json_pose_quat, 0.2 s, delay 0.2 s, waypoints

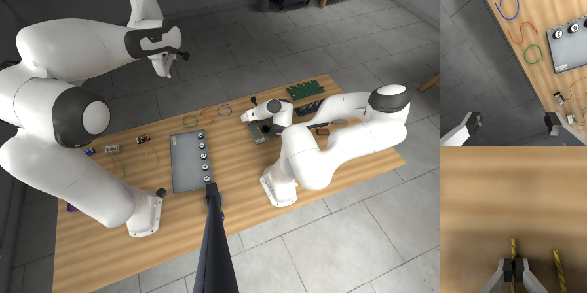R 478 -349 16, 46 7 -88, 14 -99 0, 4. L 615 88 343, 4 -9 -100, -93 35 -7, 80. Camera -100 -12 891, 42 -8 -91, -19 -98 0
{"right": {"position": [0.478, -0.349, 0.016], "rotation": [0.018, -0.968, -0.068, -0.241], "gripper": 0.004}, "left": {"position": [0.615, 0.088, 0.343], "rotation": [0.009, 0.567, -0.823, 0.046], "gripper": 0.080}}

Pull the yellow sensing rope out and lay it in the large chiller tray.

{"right": {"position": [0.530, -0.339, 0.026], "rotation": [0.018, -0.968, -0.067, -0.241], "gripper": 0.000}, "left": {"position": [0.615, 0.088, 0.344], "rotation": [0.010, 0.563, -0.825, 0.048]}}
